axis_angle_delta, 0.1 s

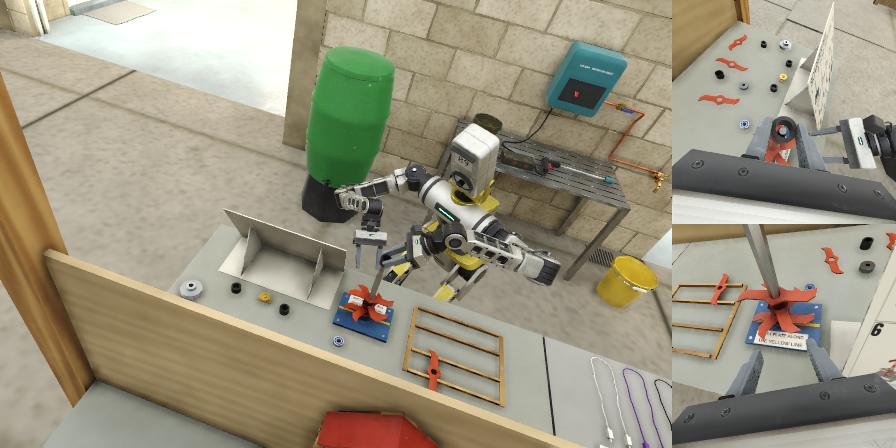R 478 -21 131, 43 59 -68, 81 -59 0, 60. L 547 83 306, 51 -53 -68, -72 -69 0, 33. Base. Camera 1323 533 1169, -56 -50 -66, -76 63 18

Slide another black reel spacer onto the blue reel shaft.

right position: 0.0 0.0 0.0
left position: 0.1 0.0 -3.4; gripper: 2.3
base: 0.0 0.0 0.0
